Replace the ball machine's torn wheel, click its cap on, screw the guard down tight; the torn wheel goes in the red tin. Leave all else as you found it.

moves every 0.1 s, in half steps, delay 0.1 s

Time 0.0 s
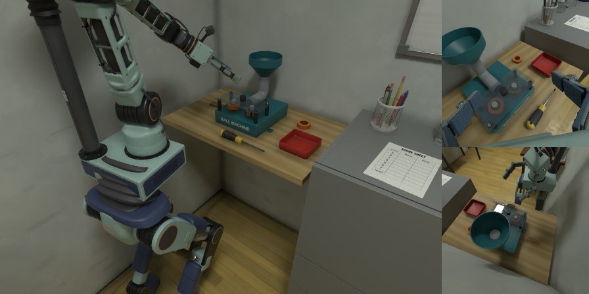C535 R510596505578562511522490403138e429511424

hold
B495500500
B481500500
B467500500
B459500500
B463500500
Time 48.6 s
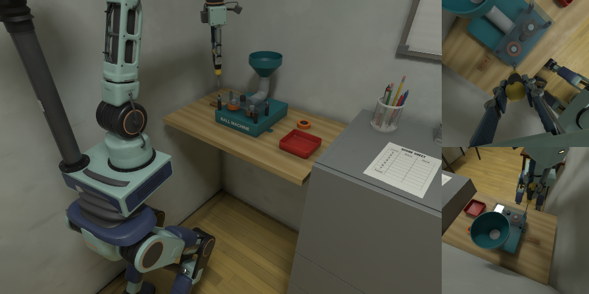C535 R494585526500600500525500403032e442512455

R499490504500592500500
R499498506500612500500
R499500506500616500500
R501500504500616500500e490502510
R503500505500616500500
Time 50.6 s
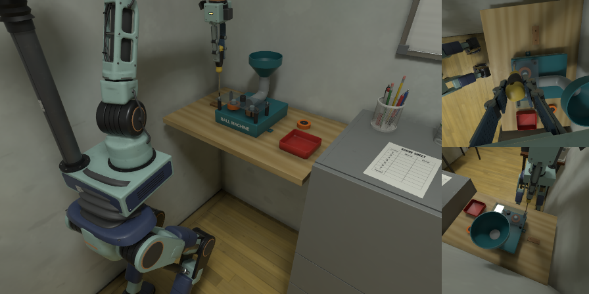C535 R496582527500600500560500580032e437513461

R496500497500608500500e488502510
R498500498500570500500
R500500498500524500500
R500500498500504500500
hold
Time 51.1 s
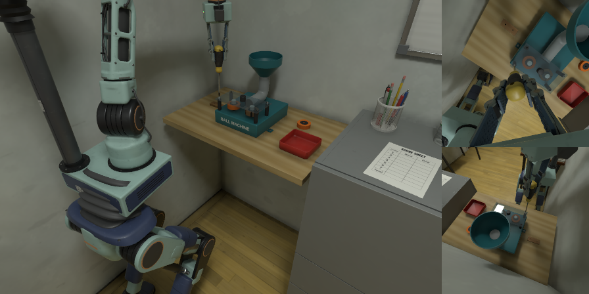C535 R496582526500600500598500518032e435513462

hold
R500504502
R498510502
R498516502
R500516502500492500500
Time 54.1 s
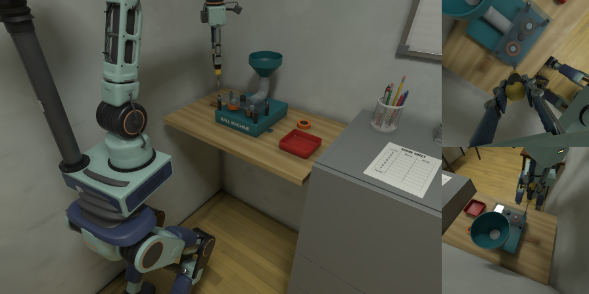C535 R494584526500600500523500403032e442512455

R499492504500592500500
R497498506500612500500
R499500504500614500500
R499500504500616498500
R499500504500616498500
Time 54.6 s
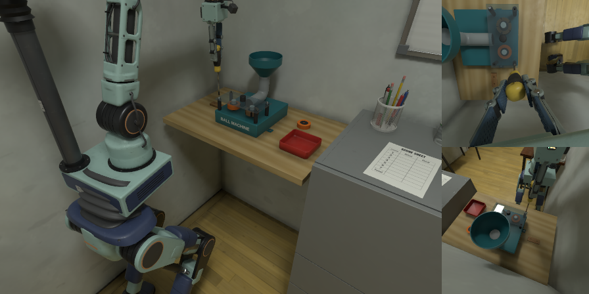C535 R494582527500600500449500414032e442512456

R503500505500616500500
R503500505500616500500e493502513
R503500505500616500500
R506498503500616500500
R508500501500616500500
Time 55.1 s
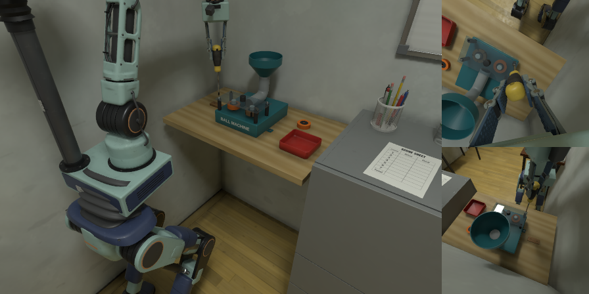C535 R494582528500600500400500504032e440512459

R504502501500616498500
R502500498500616498500
R503498494502618498500
R507500495502616500500
R505500497500616500500
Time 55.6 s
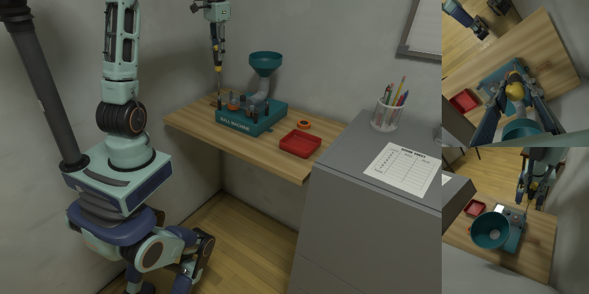C535 R495582528501600500458500591032e439513460

R503500496500618500500
R501500496500616500500
R501500494500616500500
R501500494500616500500
R499500494500618500500e484502507
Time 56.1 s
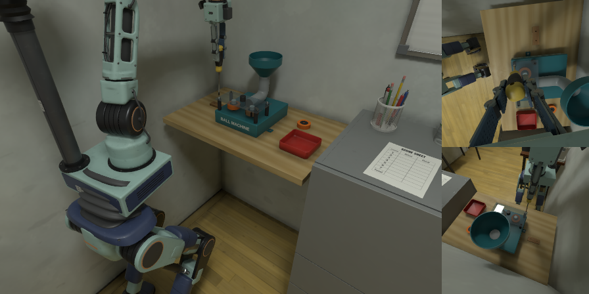C535 R496582527500600500560500580032e438513461

R495498495500608498500
R494500501498568498500
R500500498500524500500
R504500501500504502500
hold
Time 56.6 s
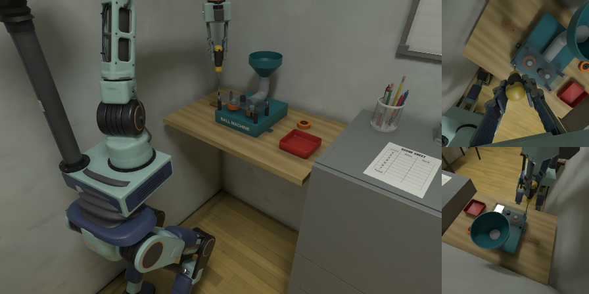C535 R496582526500600500598500518032e435513462

hold
R496506497500500498500
R496510497
R498514498
R500516500500492500500
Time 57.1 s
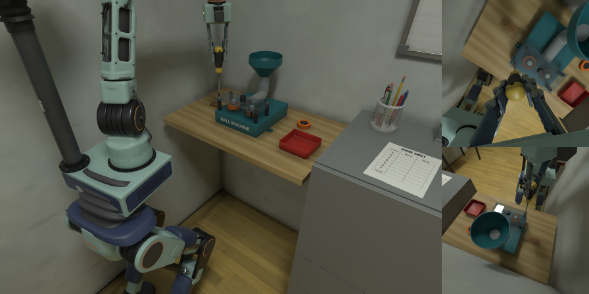C535 R496583526500600500598500518032e435513462

R500510502500452500500
R501508504500408500500
R503508505500388502500
R501508506500384502500
R501508506500382502500
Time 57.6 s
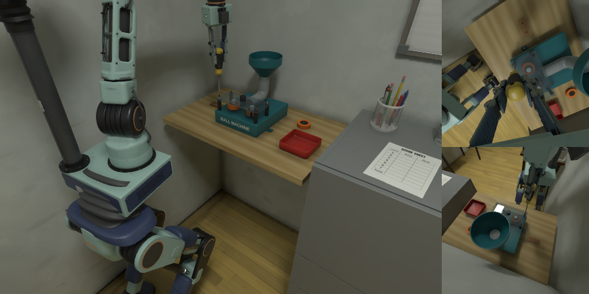C535 R496584526501600500574499567032e436513461

R499508508500382502500
R497508506500382502500
R495508507500382502500
R497508506499382504500
R495508505499384504500
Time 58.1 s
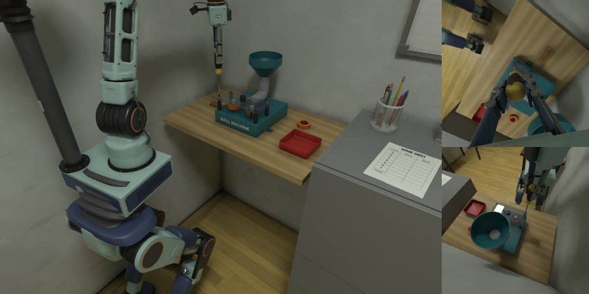C535 R495584528501600500475501597032e438513460

R496508501501382504500
R492508499502382502500
R492508500500382502500
R492508499500382502500
R494508501497380504500
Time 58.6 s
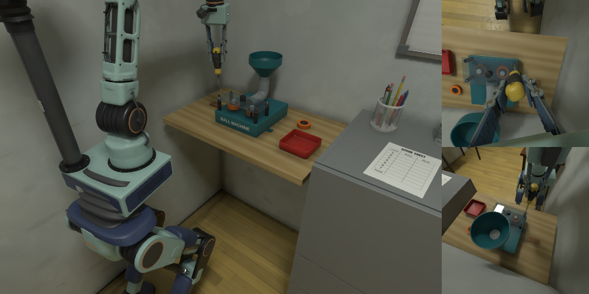C535 R494584528501600500403501523032e440512458

R497508495499382504500
R497508495499382504500
R497508493499384504500
R497508495498382502500
R497508495498382502500
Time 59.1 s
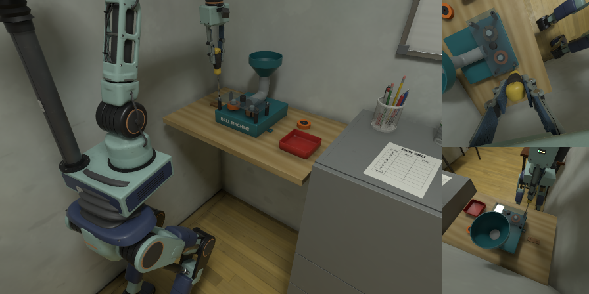C535 R494584527500600500434501425032e441512456

R499508496498382502500
R501504496498390502500
R501494494500430502500
R500482498500482502500
R500482502500542502500
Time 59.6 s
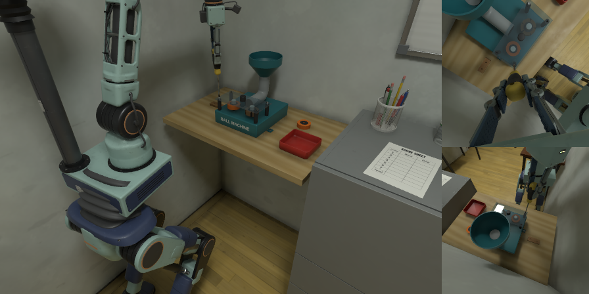C535 R493584526501600500522500403032e442512454

R497492506500590500500
R499500506500612500500
R501500504500616500500
R501500504500616500500
R501500504500618500500
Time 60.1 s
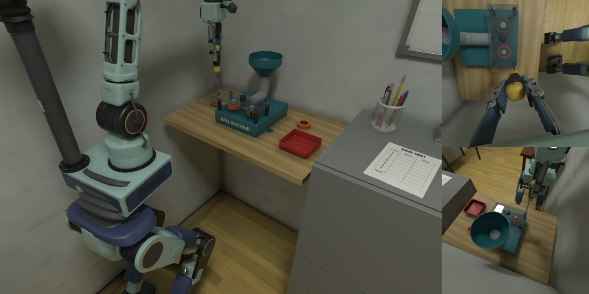C535 R493582527500600500450500414032e442512456

R501500504500616498500
R505500505500616500500
R505500505500616500500e492502513
R507500503500618500500
R504500501500616498500
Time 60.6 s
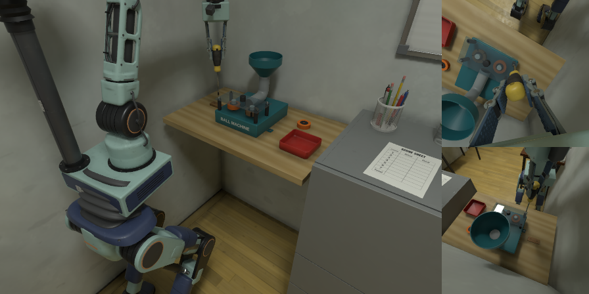C535 R494582528499600500400499505032e441513459

R504500499500616498500
R507498497500616500500
R507500497500616500500
R505500497500616500500
R499500496500614498500
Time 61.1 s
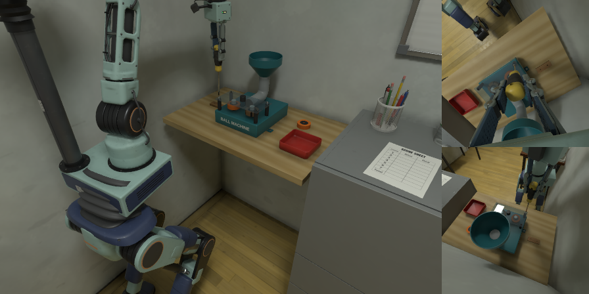C535 R496582528500600500458500591032e439513461

R501500496500616498500
R503500494500616500500
R501500492502616500500
R497500493500616498500
R497498493500616500500
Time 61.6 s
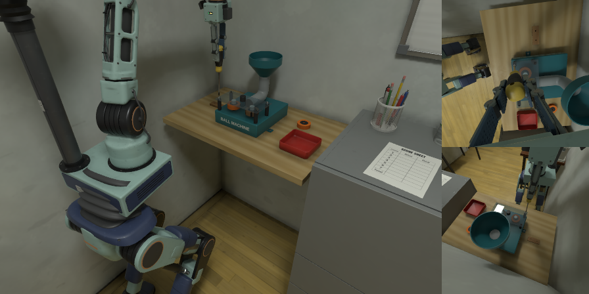C535 R496582527500600500561500579032e437513461

R497500495500606500500
R498500498500568500500
R500498500500524500500
R500500500500504500500
hold
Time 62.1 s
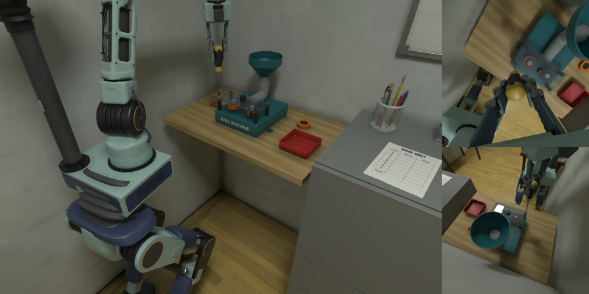C535 R495582526500600500598500518032e436513461

hold
R500504498
R500510498
R500514498
R500514500500492500500
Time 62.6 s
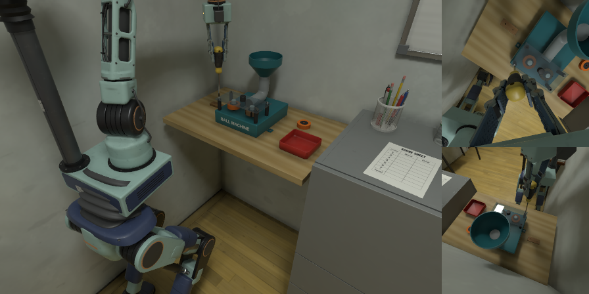C535 R495583525500600500598500518032e436512460

R503510505498452502500
R505508507498408502500
R505508507498388502500
R499508504500384500500
R499508506500382500500
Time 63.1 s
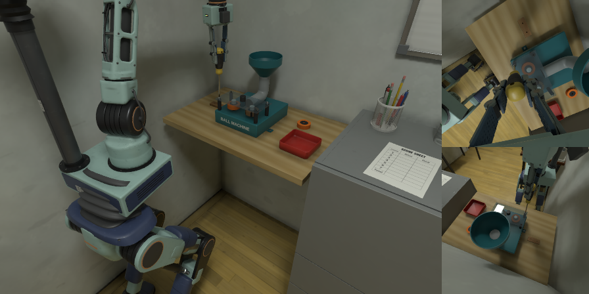C535 R496584526500600499574500567032e437513461

R501508506500382502500
R499508506500384502500
R497506506500384502500
R493506503500382500500
R495506503500382502500
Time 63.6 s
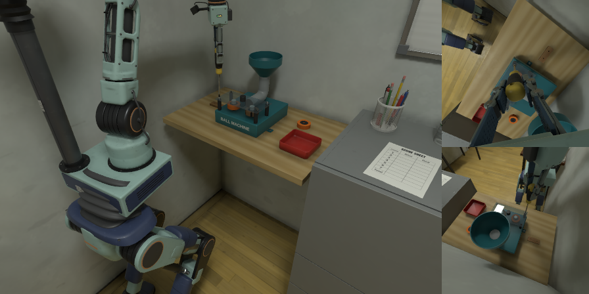C535 R496584528501600500475500597032e439513460

R494506501500382502500
R493506503498382502500
R493506503498382502500
R494506501498382502500
R495506495500384502500
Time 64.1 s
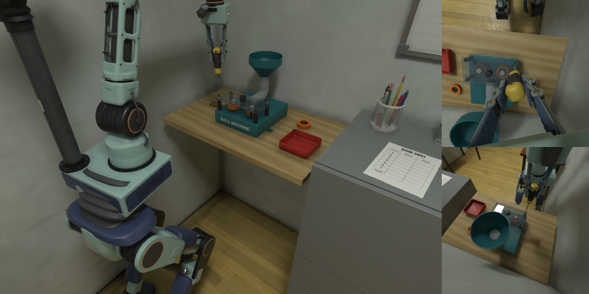C535 R494584528501600500402501522032e440512458

R495506495500382502500
R496506497498384502500
R497506495498382502500
R499506496498382502500
R500506492500382502500
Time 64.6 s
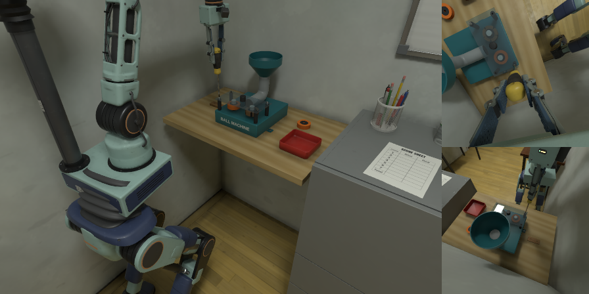C535 R493584527501600500434501425032e441512456

R501506494498384502500
R503504496498390502500
R502492498498430502500
R502482498500482502500
R500482500500542500500e491500504
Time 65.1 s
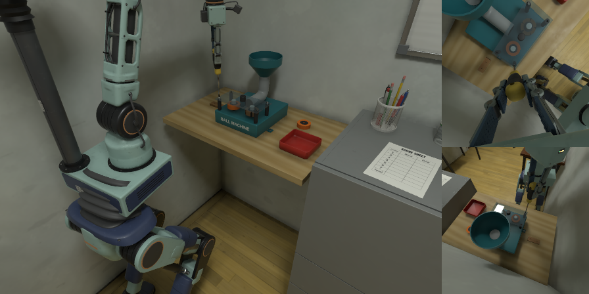C535 R494584526500600500522500403032e443512455

R495492503500590498500
R497500506500612500500
R501500504500616500500
R503500507500616500500
R501500506500614500500
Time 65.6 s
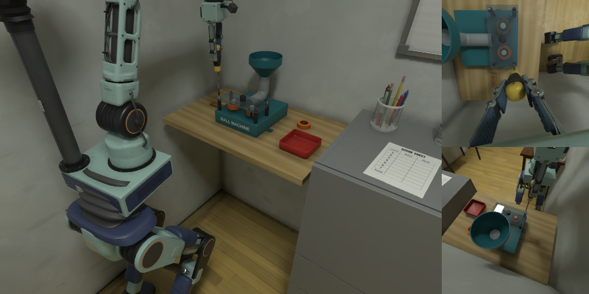C535 R494582527500600500449500414032e441512456

R503500505500616500500
R505500505500618500500
R501500504500616498500
R502500500500614498500
R506500499500616500500
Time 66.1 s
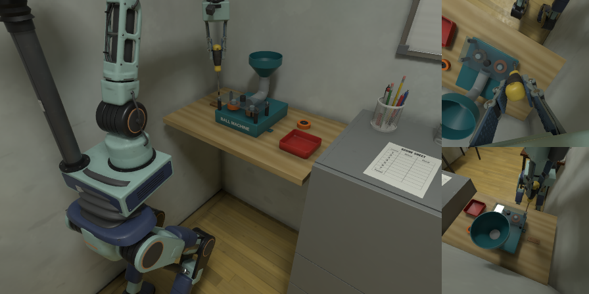C535 R494582528500600500400500504032e440512458

R508500501500618500500
R506500501500616500500
R503500496500616498500
R503500493502618498500
R505500493502616500500
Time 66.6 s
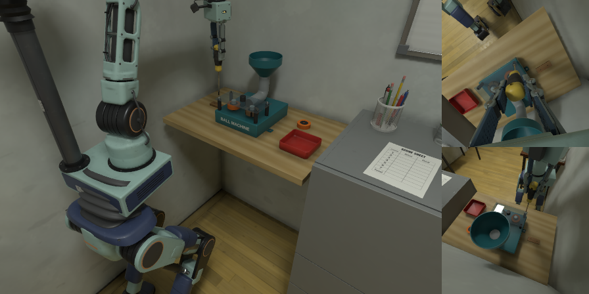C535 R496582528500600500457500590032e440513460

R503498496500616500500
R501500496500616500500
R499500494500616500500
R501498494500616500500
R499500494500618500500e486502508
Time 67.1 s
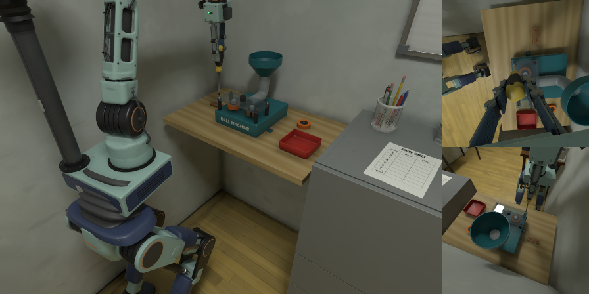C535 R496582526500600500560500580032e438513460

R493500495500608498500
R494500497500568498500
R500498498500524500500
hold
hold
